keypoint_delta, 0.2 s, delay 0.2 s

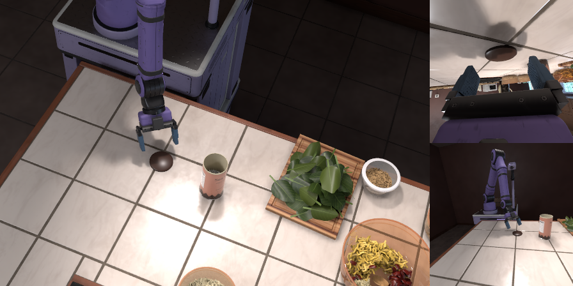R -33 1569 1072, 18 81 -56, 96 0 29, 94. Camera 1622, 7 82 57, 100 -9 0

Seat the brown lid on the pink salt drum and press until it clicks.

R511524461
